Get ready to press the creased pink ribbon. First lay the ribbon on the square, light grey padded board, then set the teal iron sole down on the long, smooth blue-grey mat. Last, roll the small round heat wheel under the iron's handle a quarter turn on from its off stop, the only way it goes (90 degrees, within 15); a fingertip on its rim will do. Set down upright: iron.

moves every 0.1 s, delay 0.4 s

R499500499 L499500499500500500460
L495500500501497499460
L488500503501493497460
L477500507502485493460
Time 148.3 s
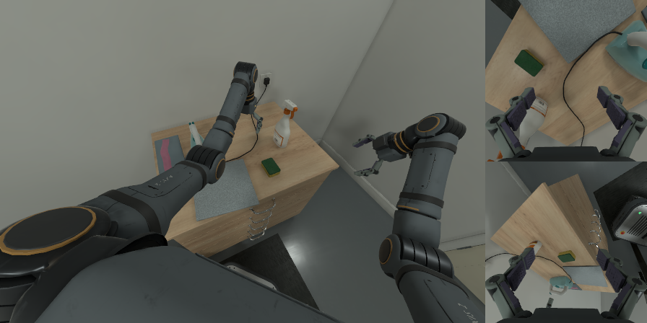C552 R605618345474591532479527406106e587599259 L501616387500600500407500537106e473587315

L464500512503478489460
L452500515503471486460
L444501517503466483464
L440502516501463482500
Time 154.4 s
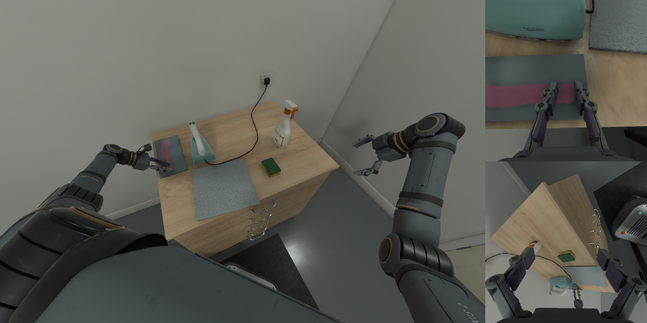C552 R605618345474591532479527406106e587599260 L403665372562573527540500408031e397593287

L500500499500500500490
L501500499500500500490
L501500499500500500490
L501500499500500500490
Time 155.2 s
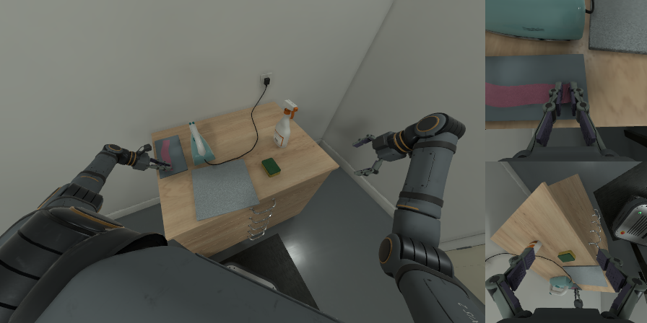C552 R605618345474591532479527406106e587599259 L403665372562574527540500408011e397593287

hold
hold
hold
hold
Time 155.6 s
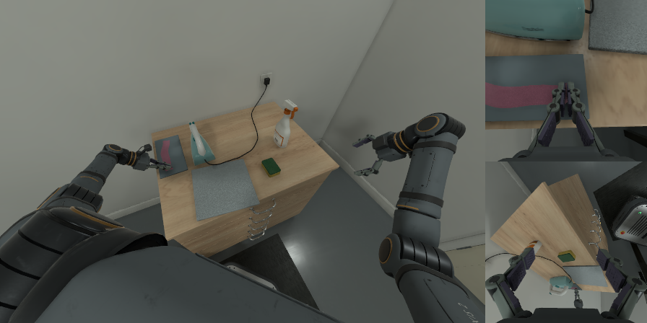C552 R605618345474591532479527406106e587599259 L403665372562574527540500408002e397593287

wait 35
L502498498
L505492497501501499500
L512485495501502498500
L524478491501503498500
L537476486501504497500
L550479481
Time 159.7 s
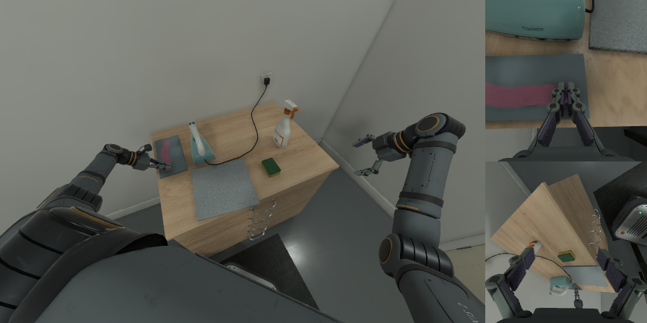C552 R605618345474591532479527406106e587599259 L403665372562574527540500408002e397592287

L559484477501503497500
L564490475
L567494474500502498500
L567497475
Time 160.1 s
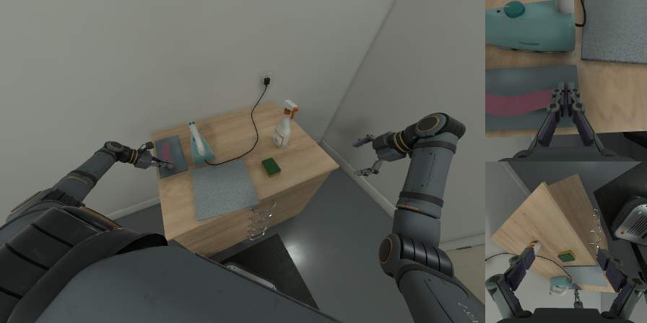C552 R605618345474591532479527406106e587599259 L410659369564573526537500407002e392589282

L567498475500501498500
L566497475
L566497475500501498500
L566497476
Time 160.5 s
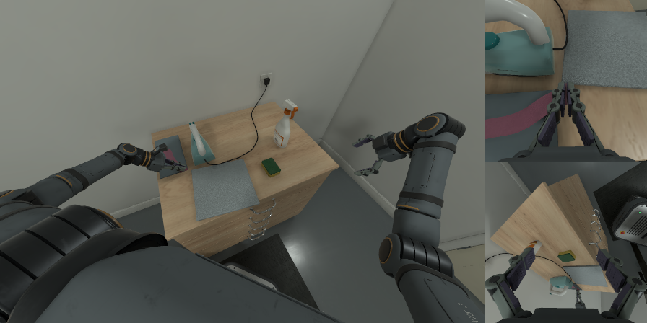C552 R605618345474591532479527406106e587599260 L429656363565572525535500406002e384579277

L566497476501502499500
L565497477
L565497477501501499500
L564500477
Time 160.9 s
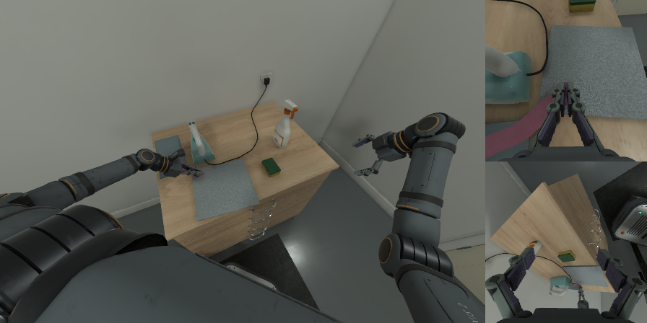C552 R605618345474591532479527406106e587599260 L449655355566571524534500406002e383579274

L562502478500501499500
L560506479
L556510480
L553515481
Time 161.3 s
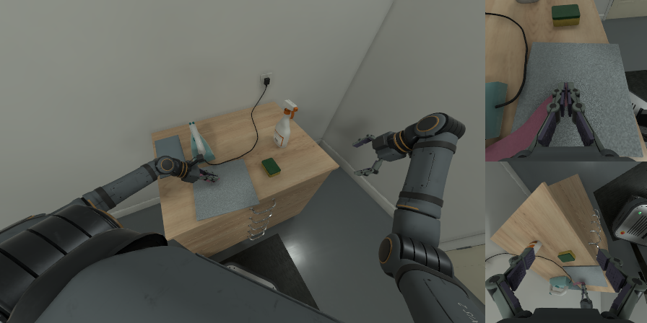C552 R605618345474591532479527406106e587599260 L469655348567570524533500406002e389592268

L547517483
L538517486
L528515489
L516510493
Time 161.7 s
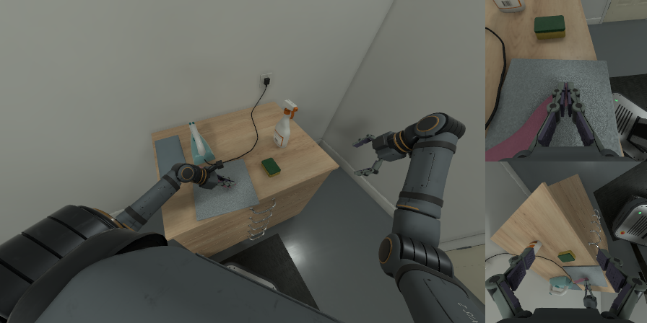C552 R605618345474591532479527406106e587599260 L485656343568570523532500405002e405611260

L507506496
L502502498
hold
hold
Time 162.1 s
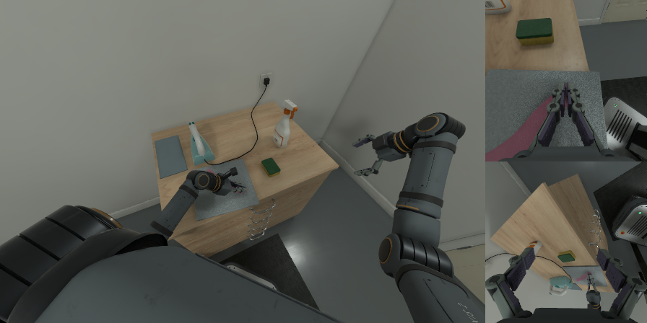C552 R605618345474591532479527406106e587599260 L498661338568570523532500405002e423621252

hold
hold
hold
L498501500
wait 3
L500501499
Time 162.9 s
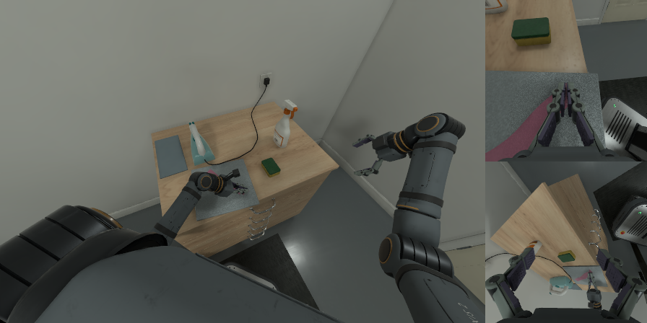C552 R605618345473591532479527406106e587599260 L500662337568570523532500405002e427622251

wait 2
L500501499500500500540
L499501499500500500540
L499501499500500500540
L499501500500500500540
L500500500500500500540
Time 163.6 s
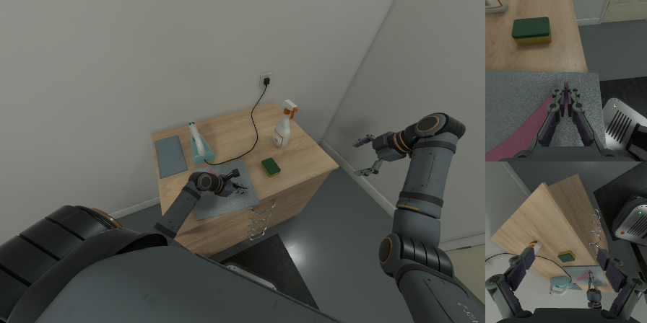C552 R605618345473591532479527406106e587599260 L500663337568570523532500405002e426622251

L500500500500500500540
L500500499
hold
hold
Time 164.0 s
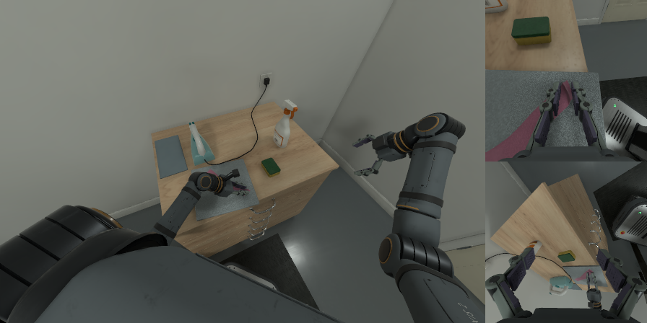C552 R605618345473591532479527406106e587599260 L500663337568570523532500405027e426622251

hold
L499499500
L499490501501500500500
L497479503502501501500
L494467507507506506500
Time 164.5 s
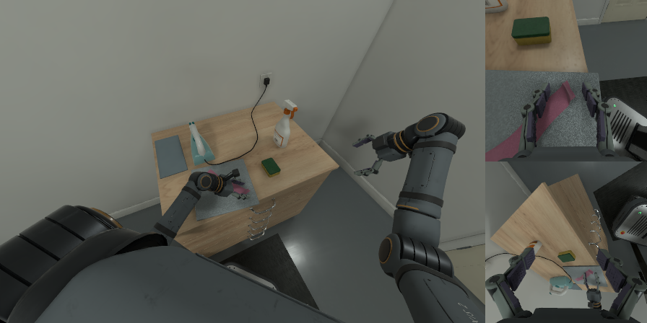C552 R605618345473591532479527406106e587599260 L500663337568570523532500405060e427622251

L490462511513512512500
L486467516521519520500
L484476519525525526500
L483483521528529530500
L483486521527532532500
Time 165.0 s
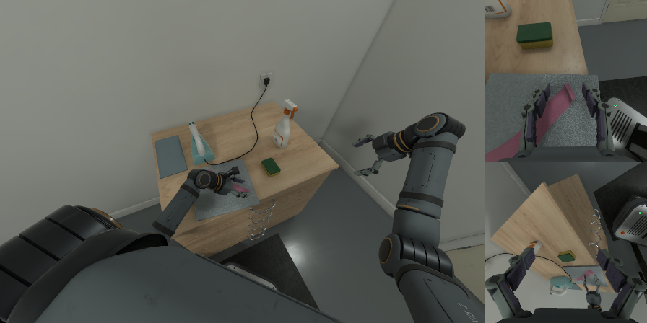C552 R605618345473591532479527406106e587599260 L499658338567570523531502405060e424622252

L483487521526533533500
L482487521524534534500
L482488521521535534500
L482487521519536535500
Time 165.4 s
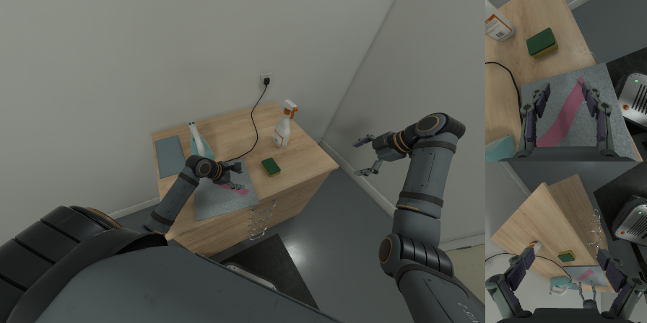C552 R605618345474591532479527406106e587599260 L495648344555579527505529405060e425622259

L482487521517537536500
L482487521515537537500
L482488520513538537500
L483488520510538537500
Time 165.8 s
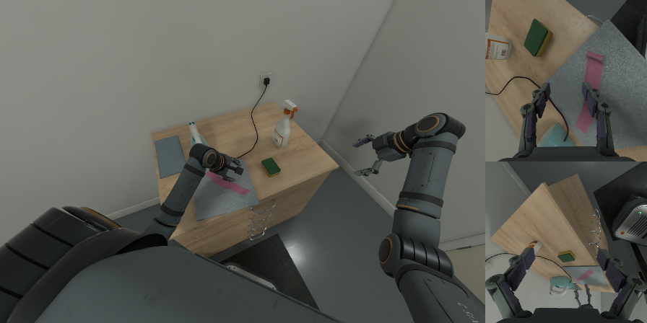C552 R605618345474591532479527406106e587599260 L490644351537587533459547422060e433624264

L482489520508538537500
L482489521506539537500
L482490521504539537500
L482490522501539537500
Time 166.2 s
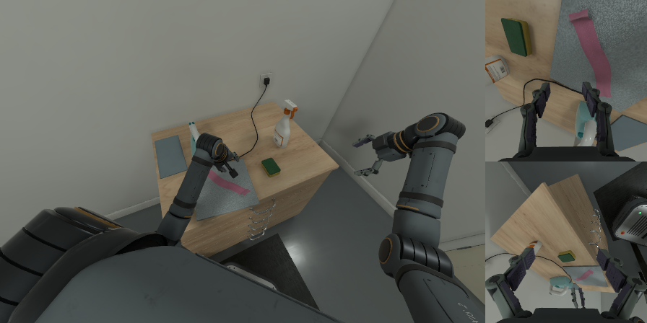C552 R605618345474591532479527406106e587599259 L484640357517591538418535454060e443624269

L482491522499539537500
L482491522497540537500
L482492522495540537500
L482493522494540536500
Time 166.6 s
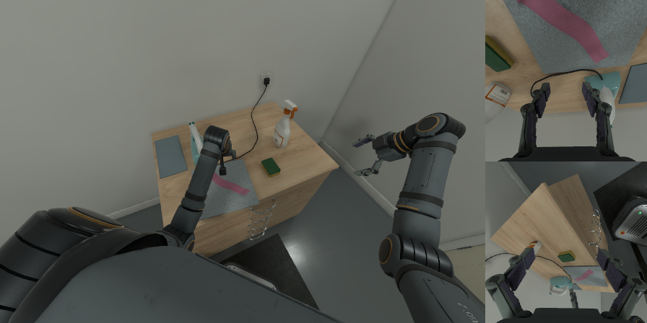C552 R605618345474591532479527406106e587599259 L479636364498591542400501494060e452623274

L482493522492540536500
L482494522490539536500
L482494522488539536500
L482495522486538535500
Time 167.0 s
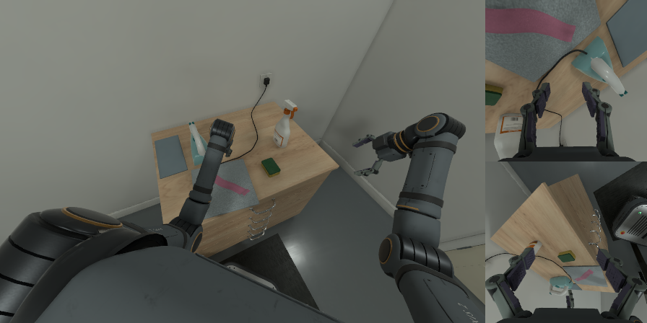C552 R605618345474591532479527406106e587599259 L474634370484588545410468530060e457622278

L481496522485538535500
L481497523484538534500
L481497523482538534500
L481497523481537533500
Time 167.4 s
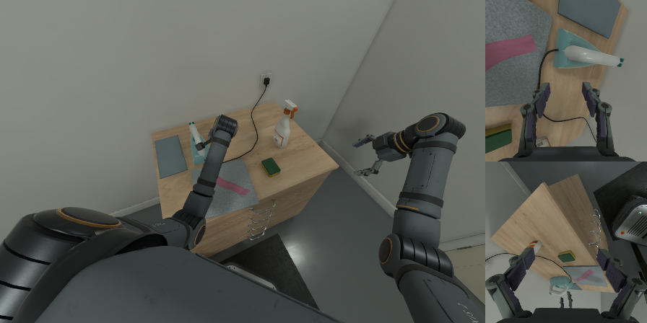C552 R605618345474591532479527406106e587599259 L468631378469582547454443569060e458620283

L481498523479537533500
L482499523479536533500
L482499523478536533500
L481498523477535533500
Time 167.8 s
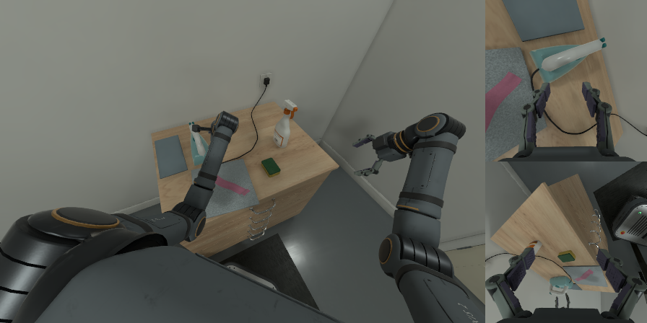C552 R605618345473591532479527406106e587599259 L462630386459577548507450586060e458617288

L481498522476535532500
L481498522475534532500
L482499521476532531500
L484499520477528528500
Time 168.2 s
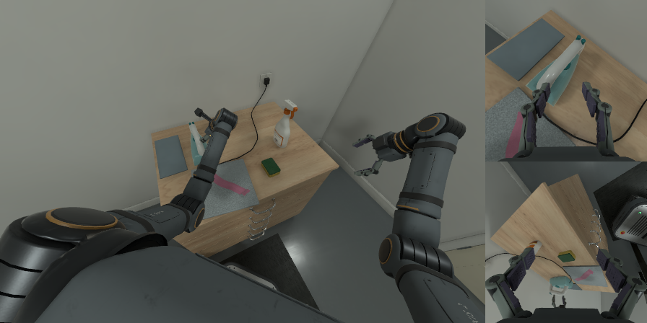C552 R605618345474591532479527406106e587599259 L457629393451572549554480582060e457615293

L488500515482522523500
L491499511486516517500
L495500505492510510500
L497499502
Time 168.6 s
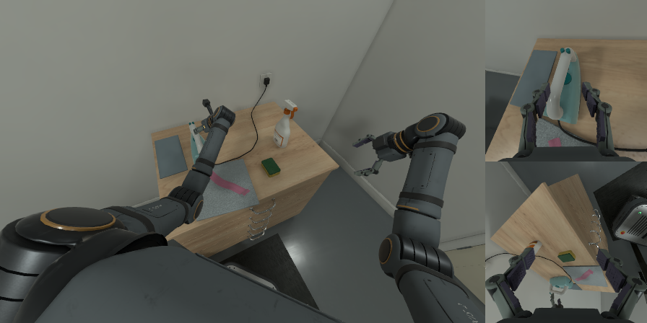C552 R605618345474591532479527406106e587599259 L451628400445567550579523557060e456612298

hold
hold
hold
L495507499
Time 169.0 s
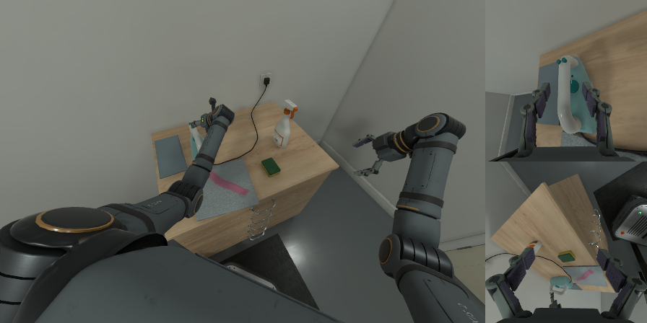C552 R605618345474591532479527406106e587599259 L448628405441563550581549533060e456609300

L490515499
L483525499
L479530500
L479529500
L482525500
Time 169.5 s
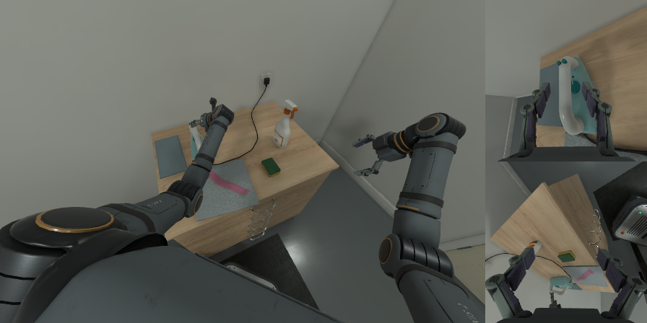C552 R605618345473591532479527406106e587599259 L447628405441563550581550532060e456609300

L489516499
hold
hold
hold
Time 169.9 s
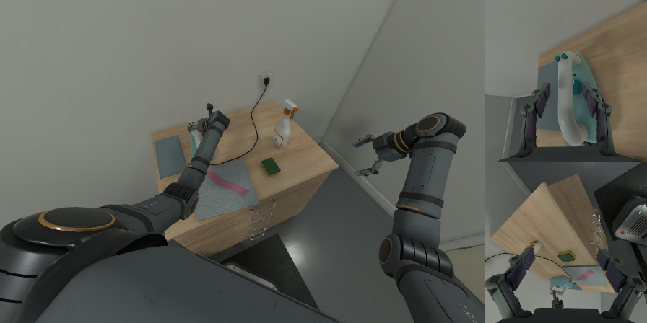C552 R605618345473591532479527406106e587599259 L442636405441563550581550532060e452611299

hold
L499500499500500500460
L499500499500500500460
L499500499500500500460
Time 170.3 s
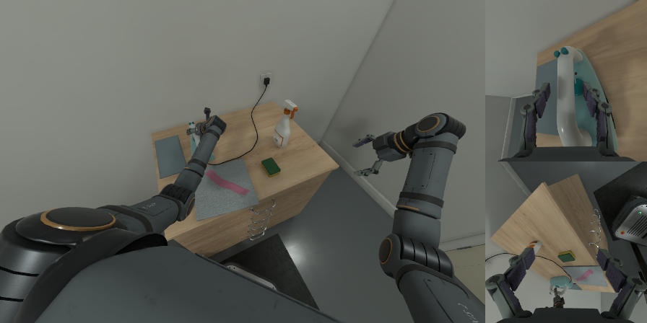C552 R605618345474591532479527406106e587599259 L439640405441563550581550532060e450611298

L500500499
L500500499500500500460
L500500499500500500460
hold
hold
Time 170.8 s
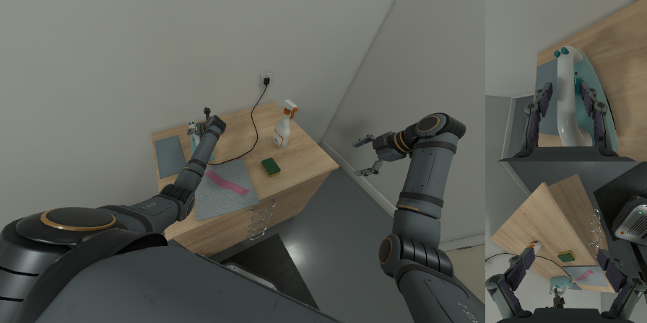C552 R605618345474591532479527406106e587599259 L439640405441563550581550532046e450611298

L499499499
L498492498
L495484497
L486474493
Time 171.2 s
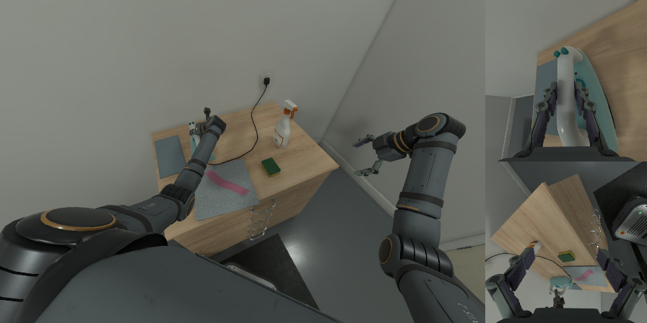C552 R605618345473591532479527406106e587599259 L439640405441563550581550532029e450611298

L474467488
L460470481
L448477475
L440485472
L436490472
L437492472
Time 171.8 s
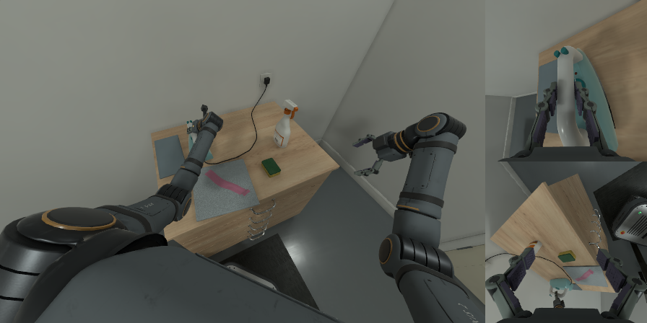C552 R605618344474591531479526406106e587599258 L436636403442565549582549530029e446611297

L441495474
L454501479
L468510484
L484515490501500502500
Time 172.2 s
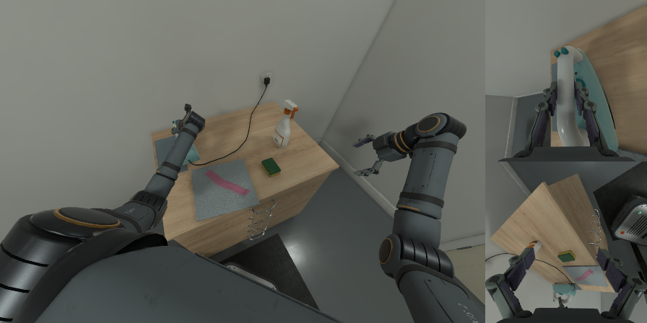C552 R605618344473591532479527406106e587599258 L419631396443565550582549530029e427611292

L494516494
L499512496
L501509496
L501504496
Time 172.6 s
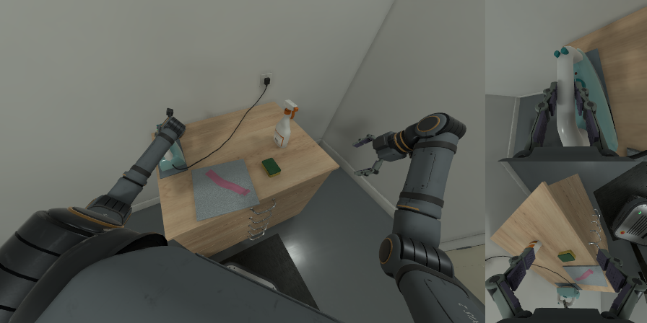C552 R605618345474591532479527406106e588599259 L403633391442564550581549531029e409605285

hold
hold
hold
hold
